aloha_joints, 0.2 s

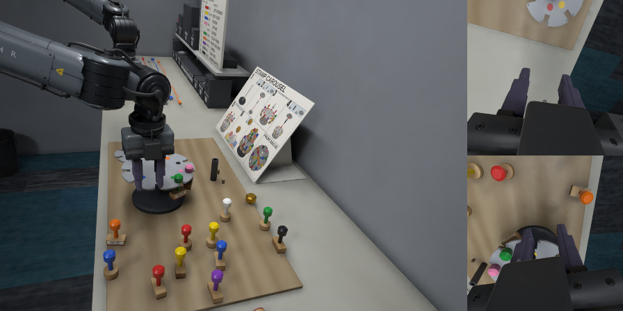R joints -32 4 7 110 -34 -76 105, 227 -268 145, 1 0 -100, -97 -25 -1, 34. L joints -36 30 -20 120 -37 -72 -9, 143 203 169, 0 0 -100, -98 -20 0, 42. Torso joints 696. Base. Camera 246 -852 537, 23 85 -48, 97 -20 11
[-0.634, 0.532, -0.346, 2.102, -0.641, -1.254, -0.155, 0.45, -0.555, 0.075, 0.129, 1.924, -0.597, -1.333, 1.832, 0.36, 0.696, 0.000, 0.000, 0.000]

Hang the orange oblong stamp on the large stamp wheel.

[-0.632, 0.532, -0.348, 2.102, -0.640, -1.255, -0.155, 0.45, -0.674, 0.160, 0.182, 1.964, -0.749, -1.214, 1.651, 0.36, 0.696, 0.000, 0.000, 0.000]
